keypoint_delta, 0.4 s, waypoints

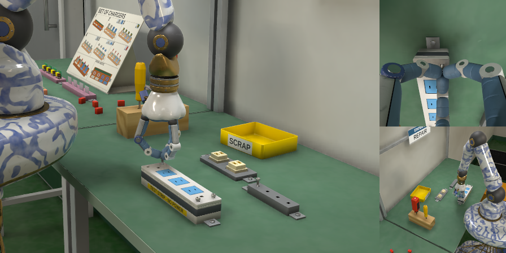R -47 412 1148, -1 100 0, 100 1 2, 3, tips 0 -10 133, 8 5 133, -8 4 133. Base. Camera 467, 1 28 96, 100 -3 0

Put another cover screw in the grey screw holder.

R528480487505499500496499500t500505496i494496495m506496495 B500500500
